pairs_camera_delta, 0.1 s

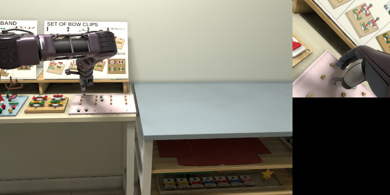R -301 -30 1425, -4 92 40, -19 -40 90, 26, tips 12 20 105, 20 58 105, 5 59 106, -8 34 55, -18 33 50. Base. Camera 578, 3 -92 -38

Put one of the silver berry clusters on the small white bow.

position x=+49 y=+0 z=+14 rotation rx=-1.0 ry=-3.0 rz=-2.0 grip=-1 thumb thumb_x=+0 thumb_y=+0 thumb_z=+0 index index_x=+0 index_y=+0 index_z=+0 middle middle_x=+0 middle_y=+0 middle_z=+0 ring ring_x=+0 ring_y=+0 ring_z=-1 little little_x=+0 little_y=+0 little_z=+0 | base forward=+0 left=+0 turn_left=+0.0
